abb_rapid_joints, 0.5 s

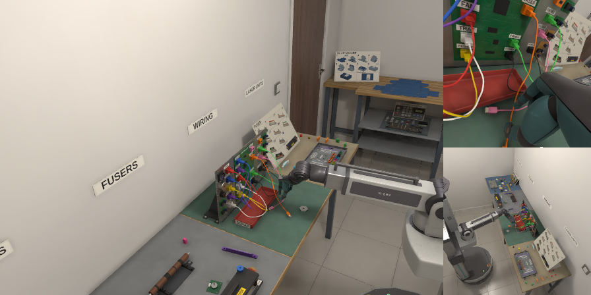R joints -2 96 52 -27 -70 70, 682 -42 958, 18 13 -98, 50 -86 -3, 11, tips 15 26 122, 15 69 123, 6 36 86, -8 32 78, -18 32 70. Torso joints 601. Base. Camera 397 1299 1964, 35 -81 -47, -93 -37 -6
MoveAbsJ [-2.2,95.5,52.3,-27.3,-69.7,70.1], vmax, fine, tool0;
g_MoveTo 11.2;
Set_thumb [15.2,26.3,122.1];
Set_index [15.2,68.7,123.0];
Set_middle [5.8,36.3,86.4];
Set_ring [-8.3,31.8,78.1];
Set_little [-18.3,32.2,70.4];
Set_torso [601.4];
Set_base [0.0,0.0,0.0];

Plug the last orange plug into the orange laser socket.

MoveAbsJ [5.9,95.2,26.6,-5.3,-59.1,41.8], vmax, fine, tool0;
g_MoveTo 11.0;
Set_thumb [14.6,25.6,121.9];
Set_index [15.1,68.4,123.0];
Set_middle [6.3,35.8,85.8];
Set_ring [-8.3,31.6,77.2];
Set_little [-17.9,32.5,70.5];
